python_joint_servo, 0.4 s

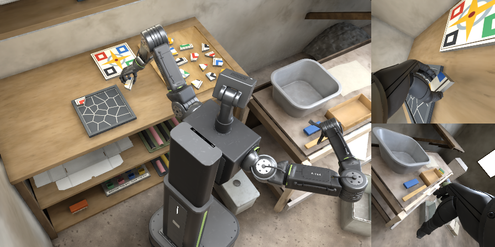R joints 117 66 -120 118 65 -58 60, 520 -270 114, 0 0 -100, 100 0 0, 81, tips 13 -10 103, 18 89 104, 3 90 105, -11 90 102, -24 88 86. L joints -6 137 -67 110 102 -48 116, 103 637 69, -19 -16 -97, 63 -77 0, 30, tips 13 -17 105, 20 -59 105, 6 -60 105, -8 -35 47, -18 -35 42. Torso joints 641. Base. Camera -684 -430 1492, 46 38 -80, 70 -71 6
right.servo_j([2.035, 1.150, -2.088, 2.056, 1.137, -1.020, 1.050])
right.gripper.move(0.081)
right.move_thumb(0.013, -0.010, 0.103)
right.move_index(0.018, 0.089, 0.104)
right.move_middle(0.003, 0.090, 0.105)
right.move_ring(-0.011, 0.090, 0.102)
right.move_little(-0.024, 0.088, 0.086)
left.servo_j([-0.104, 2.390, -1.175, 1.916, 1.784, -0.841, 2.024])
left.gripper.move(0.030)
left.move_thumb(0.013, -0.017, 0.105)
left.move_index(0.020, -0.059, 0.105)
left.move_middle(0.006, -0.060, 0.105)
left.move_ring(-0.008, -0.035, 0.047)
left.move_little(-0.018, -0.035, 0.042)
torso.move(0.641)
base.move(0.000, 0.000, 0.000)

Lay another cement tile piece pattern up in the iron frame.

right.servo_j([2.035, 1.149, -2.088, 2.055, 1.136, -1.019, 1.050])
left.servo_j([-0.019, 2.322, -1.390, 1.815, 2.098, -0.969, 2.113])
left.gripper.move(0.015)
left.move_thumb(0.014, -0.032, 0.101)
left.move_index(0.019, -0.051, 0.103)
left.move_middle(0.005, -0.053, 0.103)
left.move_ring(-0.009, -0.034, 0.048)
